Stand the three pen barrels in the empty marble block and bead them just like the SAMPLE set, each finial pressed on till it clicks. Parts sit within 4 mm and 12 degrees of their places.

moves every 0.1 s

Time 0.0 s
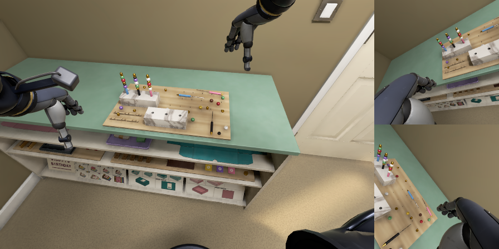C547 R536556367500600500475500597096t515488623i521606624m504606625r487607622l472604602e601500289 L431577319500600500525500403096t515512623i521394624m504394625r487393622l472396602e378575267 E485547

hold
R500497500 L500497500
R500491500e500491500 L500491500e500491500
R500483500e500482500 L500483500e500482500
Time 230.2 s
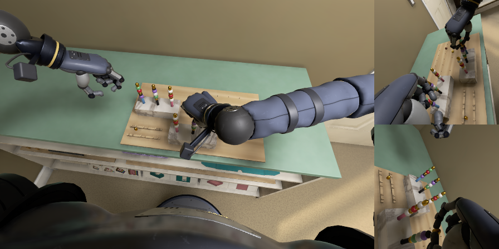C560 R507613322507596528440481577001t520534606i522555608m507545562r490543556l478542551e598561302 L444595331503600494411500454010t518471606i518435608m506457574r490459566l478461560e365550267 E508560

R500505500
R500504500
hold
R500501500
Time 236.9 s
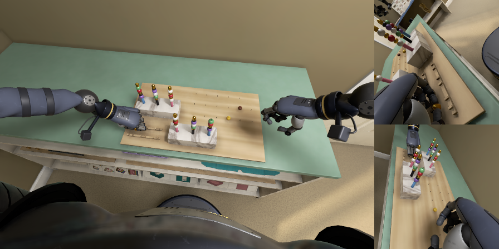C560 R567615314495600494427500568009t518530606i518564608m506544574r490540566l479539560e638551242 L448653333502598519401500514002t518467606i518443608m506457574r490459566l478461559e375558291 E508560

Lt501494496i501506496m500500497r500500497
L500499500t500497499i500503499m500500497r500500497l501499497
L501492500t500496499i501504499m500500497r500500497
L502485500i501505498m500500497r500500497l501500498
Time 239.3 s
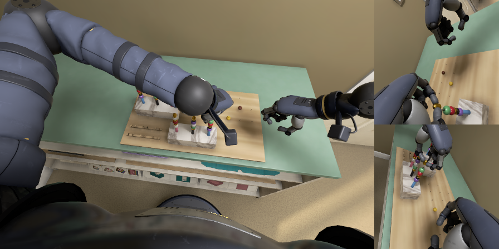C560 R567615314495600494427500568009t518530606i518564608m506544574r490540566l479539560e638551242 L520611321488598515420499439002t518466606i519443608m506455563r490457556l478458551e432547329 E508560

hold
hold
L498503502502500498500
L497506503503500497500
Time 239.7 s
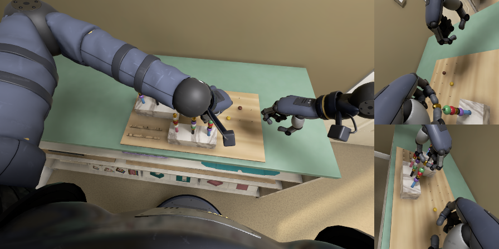C560 R567615314495600494427500568009t518530606i518564608m506544574r490540566l479539560e638551242 L520612322490598517420502439002t518466606i519443608m506455563r490457556l478458551e431548329 E508560

L497507502502500498500
L498507501501500499500
L499507500
L500505499
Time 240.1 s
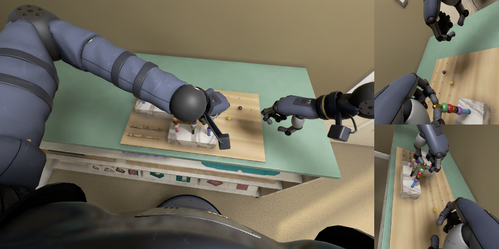C560 R567615314495600494427500568009t518530606i518564608m506544574r490540566l479539560e638551242 L519615322491598518420504440002t518466606i519443608m506455563r490457556l478458551e430550329 E508560

L500502500
L500501500
hold
hold
L500501500
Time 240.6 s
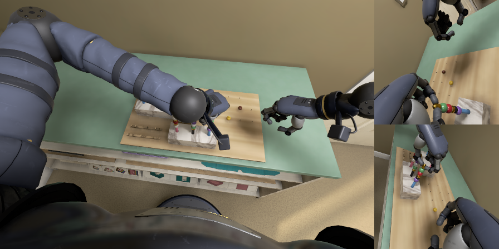C560 R567615314495600494427500568009t518530606i518564608m506544574r490540566l479539560e638551242 L519616322491598518420504440002t518466606i519443608m506455563r490457556l478458551e430551329 E508560

L500503500
L500504499
L500504499
Lt501494498
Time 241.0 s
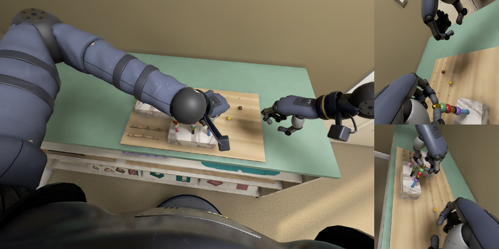C560 R567615314495600495427500568009t518530606i518564608m506544574r490540566l479539560e638551242 L519617322491598519420504440002t518466606i519443608m506455563r490457556l478458551e430552329 E508560

Lt501493497i501507496
Lt502492497i502508496
R500500500 Lt502491496i502509495
L499502500500500501500t502489495i502511494
L500501498500500502500
